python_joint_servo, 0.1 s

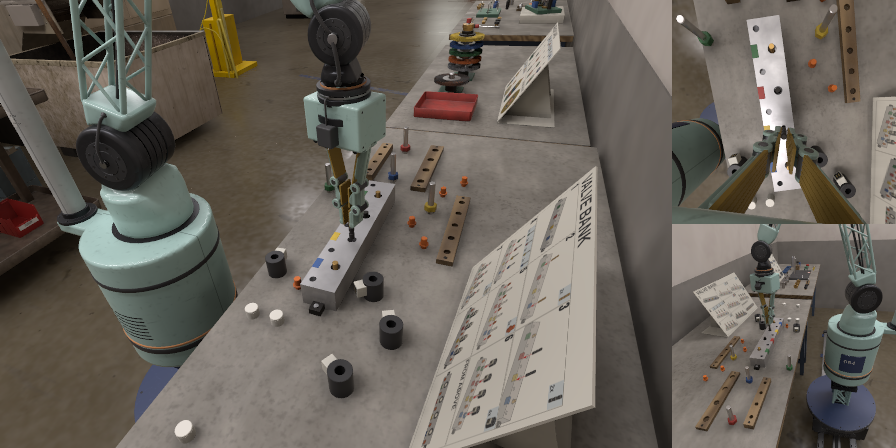R joints 80 16 138 0 26 -65, 115 -460 118, 0 0 -100, -26 -97 0, 11. Torso joints 37. Base. Camera -501 -730 582, 73 36 -59, 40 -92 -7
arm.servo_j([1.388, 0.276, 2.408, 0.001, 0.460, -1.126])
arm.gripper.move(0.011)
torso.move(0.037)
base.move(0.000, 0.000, 0.000)

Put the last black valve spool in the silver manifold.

arm.servo_j([1.389, 0.297, 2.421, 0.003, 0.426, -1.128])
arm.gripper.move(0.000)
